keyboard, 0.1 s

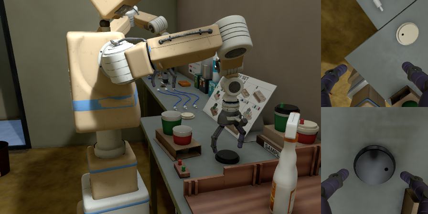R 240 440 877, 0 100 0, -94 0 -34, 89, tips 0 -52 146, 0 53 147. L 10 307 1347, 0 100 -1, 92 0 -39, 94, tips 0 56 146, 0 -55 147. Base. Camera 487, -1 30 95, 100 2 0

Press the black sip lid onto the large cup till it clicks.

R> a1 f5 x18 thumb 0 6 0 index 0 -6 0
